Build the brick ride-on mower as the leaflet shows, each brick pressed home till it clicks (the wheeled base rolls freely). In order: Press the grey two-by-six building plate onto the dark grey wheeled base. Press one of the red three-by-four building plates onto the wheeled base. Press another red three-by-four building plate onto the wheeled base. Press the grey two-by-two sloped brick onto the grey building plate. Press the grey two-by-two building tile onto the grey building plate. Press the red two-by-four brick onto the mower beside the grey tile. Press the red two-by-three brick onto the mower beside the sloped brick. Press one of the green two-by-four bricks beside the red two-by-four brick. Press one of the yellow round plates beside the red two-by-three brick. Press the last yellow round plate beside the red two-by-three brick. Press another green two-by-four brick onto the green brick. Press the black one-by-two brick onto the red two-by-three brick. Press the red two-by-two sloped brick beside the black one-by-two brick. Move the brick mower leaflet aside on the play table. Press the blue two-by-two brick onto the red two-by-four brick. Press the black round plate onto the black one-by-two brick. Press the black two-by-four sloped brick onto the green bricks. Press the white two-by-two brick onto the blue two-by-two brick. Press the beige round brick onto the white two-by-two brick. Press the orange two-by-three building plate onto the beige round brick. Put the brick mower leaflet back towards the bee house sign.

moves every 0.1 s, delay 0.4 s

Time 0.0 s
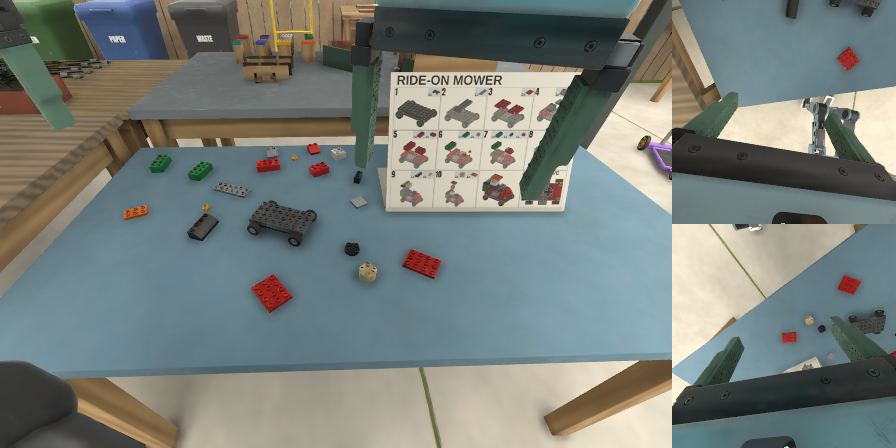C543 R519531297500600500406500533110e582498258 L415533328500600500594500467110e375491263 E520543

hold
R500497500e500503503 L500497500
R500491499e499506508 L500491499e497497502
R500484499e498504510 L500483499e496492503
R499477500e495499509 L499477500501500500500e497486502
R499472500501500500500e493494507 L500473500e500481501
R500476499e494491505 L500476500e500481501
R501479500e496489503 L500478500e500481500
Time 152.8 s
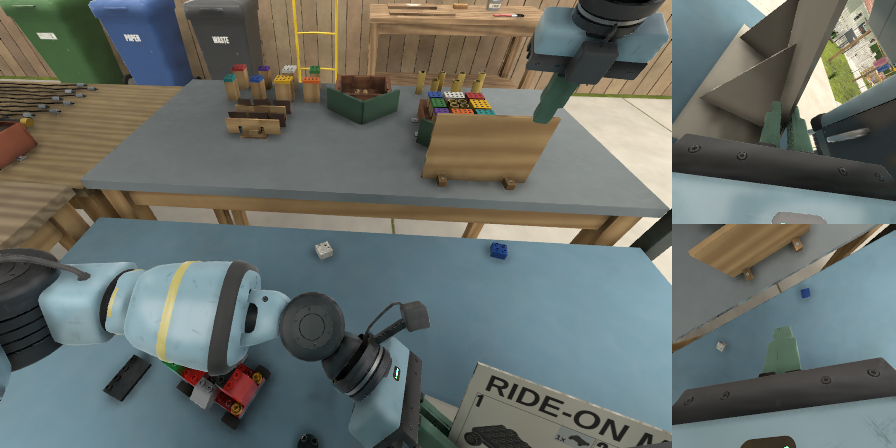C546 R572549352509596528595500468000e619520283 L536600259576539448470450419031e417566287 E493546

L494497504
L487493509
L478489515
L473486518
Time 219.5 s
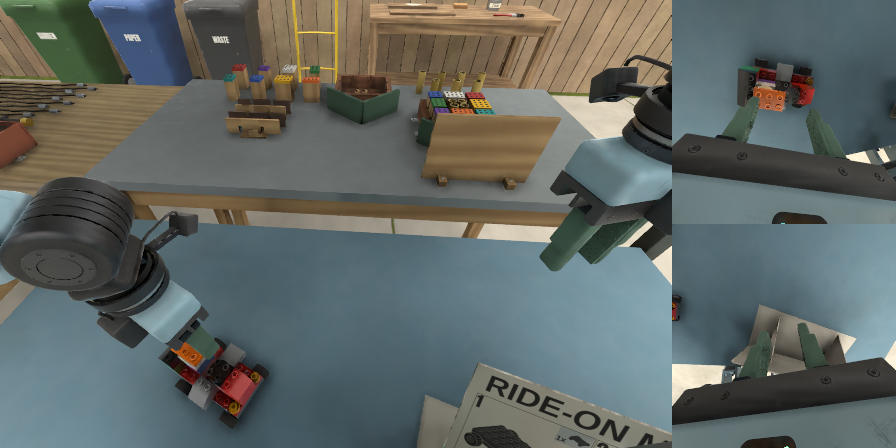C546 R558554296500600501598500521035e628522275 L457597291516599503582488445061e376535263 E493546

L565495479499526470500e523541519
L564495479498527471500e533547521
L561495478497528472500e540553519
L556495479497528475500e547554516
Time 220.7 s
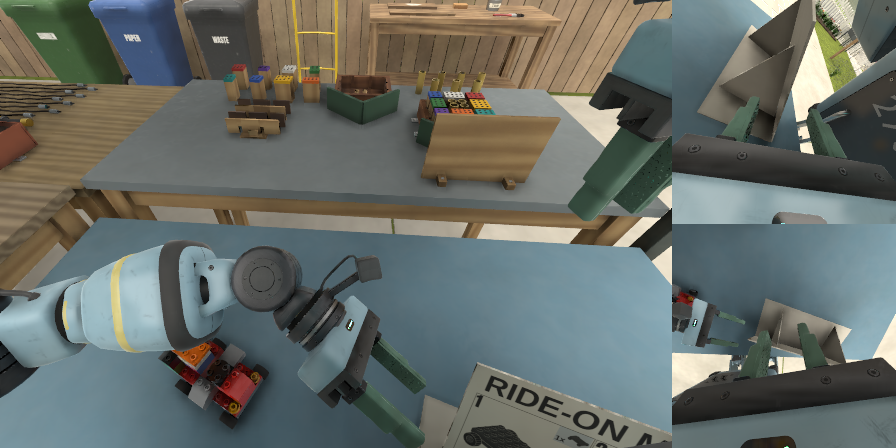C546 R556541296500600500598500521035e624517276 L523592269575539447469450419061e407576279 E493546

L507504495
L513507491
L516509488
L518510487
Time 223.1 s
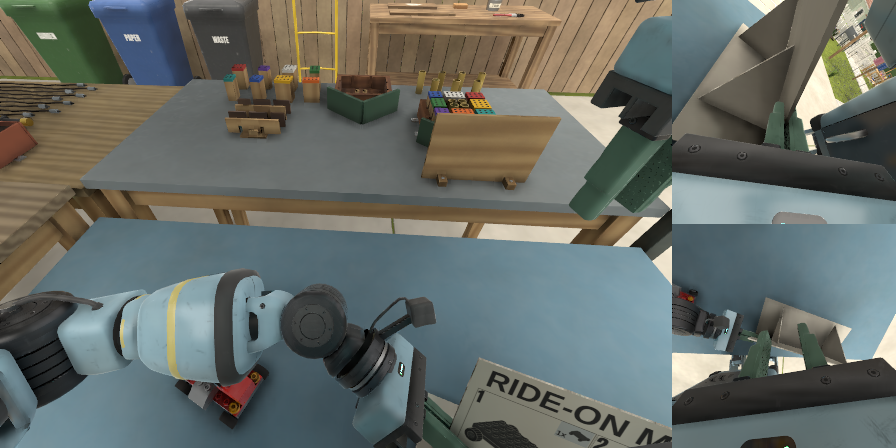C546 R556541296500600500598500521035e624517276 L536597260575540448470450419003e418577282 E493546

L488496555499492498500e490499497
L488499557499492498500e493500498
L488500557500492498500
L488499556500492498500
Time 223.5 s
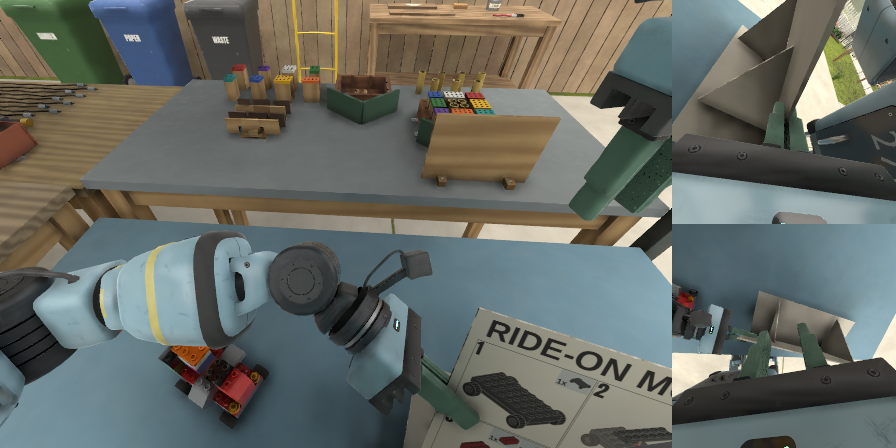C546 R556541296500600500598500521035e624517276 L532587276578540453476450417003e415572284 E493546

L488500555500492498500
L488501555499493498500e507498503
L491509544499494498500
L495520528500496499500
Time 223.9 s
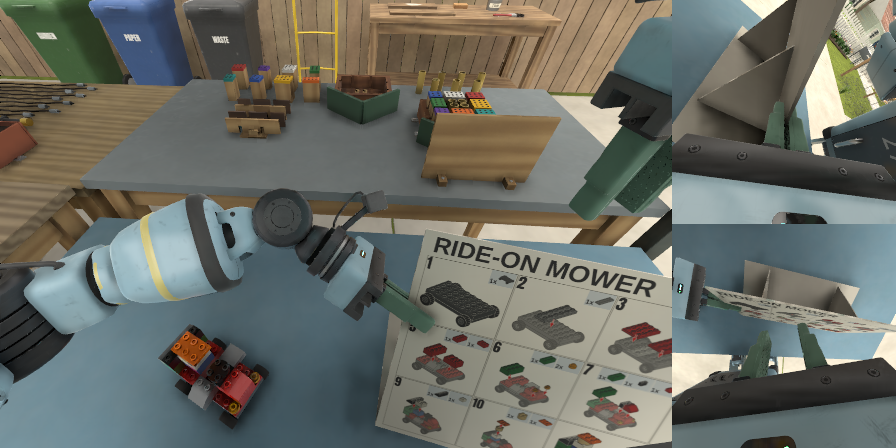C546 R556541296500600500598500521035e624517276 L527587298583540461484450415003e414571284 E493546

L498526512500498499500
L499522504
L500516500
L501510499
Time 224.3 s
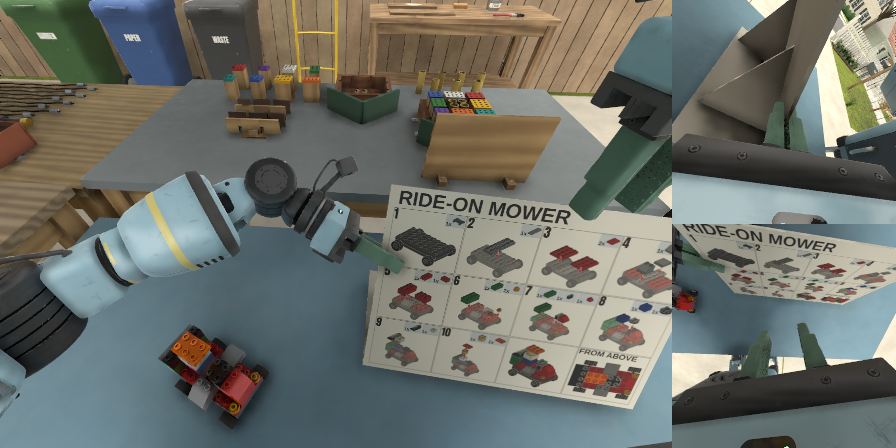C546 R556541296500600500598500521035e624517276 L523593317586540468491450414003e417572284 E493546

L501506500
hold
hold
L500501500501499502540
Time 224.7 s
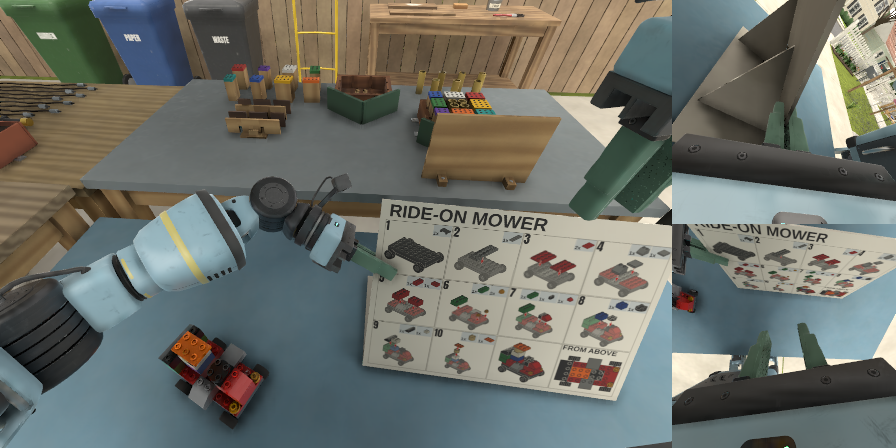C546 R556541296500600500598500521035e625517276 L523599318587537468490450414003e418577283 E493546

L500501500501499502540
L500501500501500502540
L500500500500500502532
L500500500500500501500
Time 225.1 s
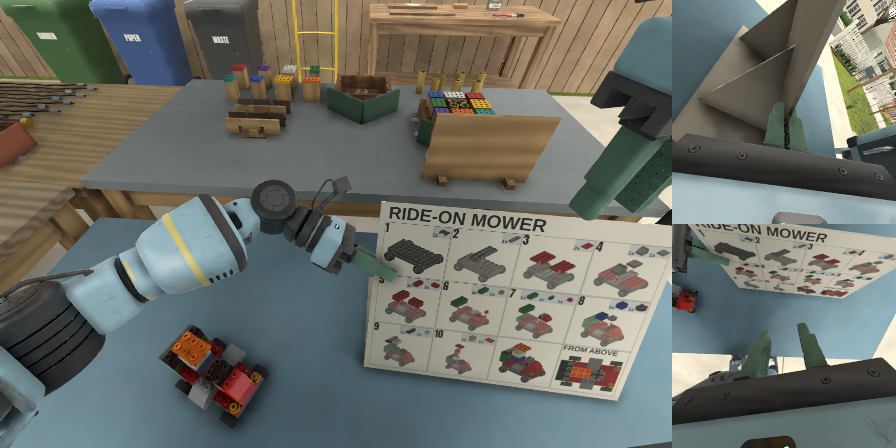C546 R556541296500600500598500521035e625517276 L523599318587537468490450414004e419577283 E493546

hold
hold
L496498502
L489495504
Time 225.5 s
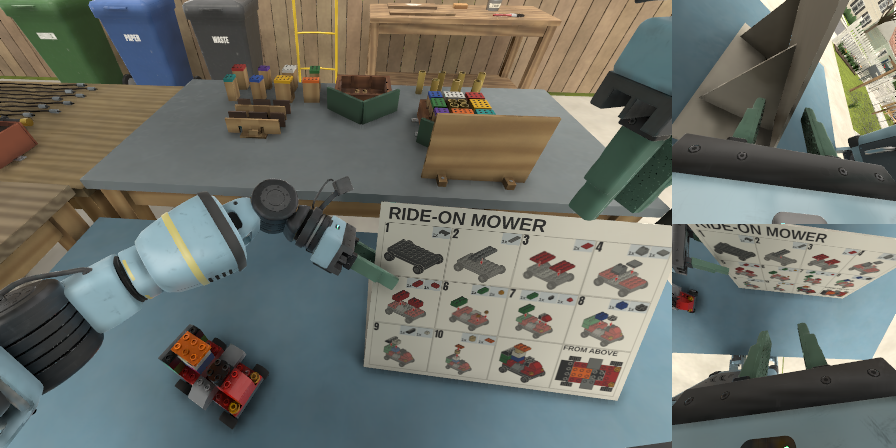C546 R556541296500600500598500521035e624517276 L523599318586539468491450414050e418577283 E493546

L479490508e486492499
L470486511e482489499
L470487511e483490498
L477490508
L487494505
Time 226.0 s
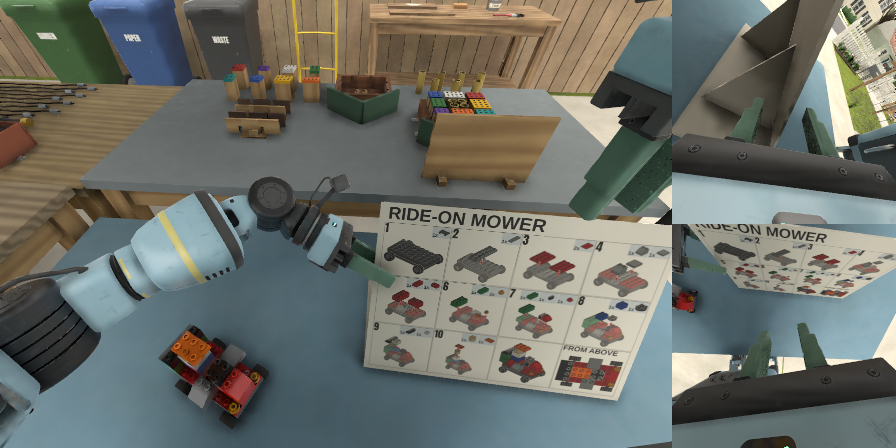C546 R556541296500600500598500521035e624517276 L520598319586539468491450414050e415575283 E493546

hold
L499500500
hold
hold
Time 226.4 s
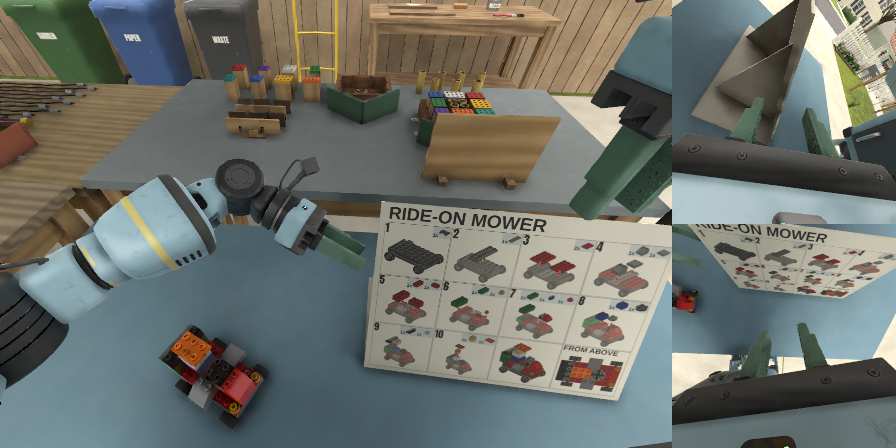C546 R556541296500600500598500521035e625517276 L509593323586539469491450414050e410572282 E493546

hold
hold
hold
hold
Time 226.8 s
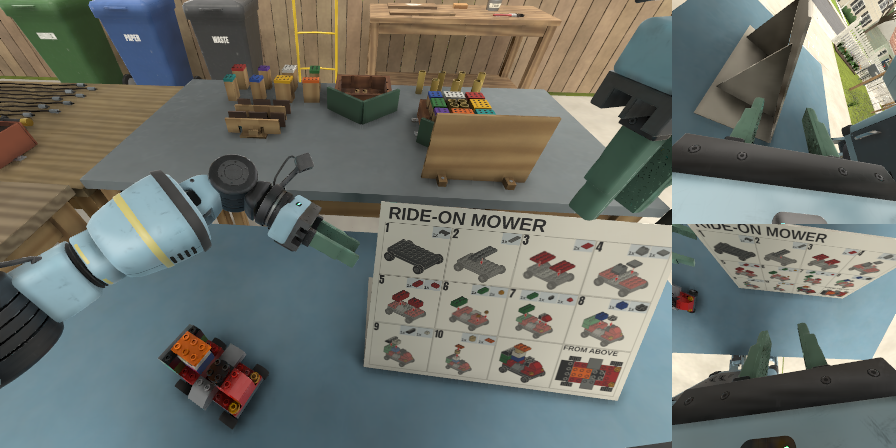C546 R556541296500600500598500521035e624517276 L508592323586539468491450414050e410572282 E493546

hold
hold
hold
hold
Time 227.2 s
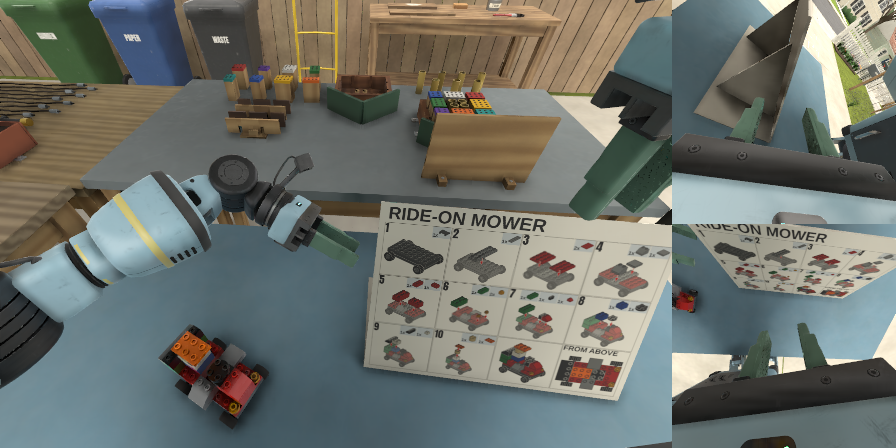C546 R556541296500600500598500521035e624517276 L508592323586539468491450414050e410572282 E493546

done
